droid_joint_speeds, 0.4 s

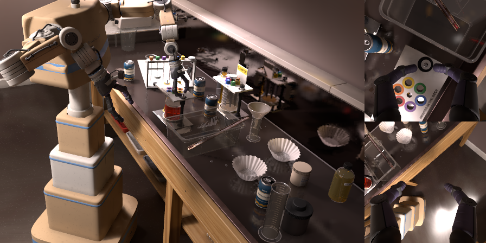R joints 100 80 -69 118 -84 3 -139, 415 -420 370, 54 17 -82, 3 -98 -18, 84, tips 0 -51 146, 0 50 146. L joints 100 16 -113 90 -58 -8 -122, 492 133 186, 33 -10 -94, -28 -96 0, 30, tips 0 23 130, 0 -23 131. Torso joints 631. Base. Camera 885 -1582 1059, -19 84 -50, 96 26 7

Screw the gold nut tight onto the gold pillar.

[0.00, 0.00, 0.00, 0.00, 0.00, 0.00, 0.00, 0.33, 0.000, 0.000, 0.000, 0.000, 0.000, 0.000, 0.12, 0.02, 0.07, 0.05, -0.10, 0.09, 0.04, 0.76, 0.000, 0.000, 0.000, 0.000, 0.000, 0.000, 0.000, 0.000, 0.000, 0.000]
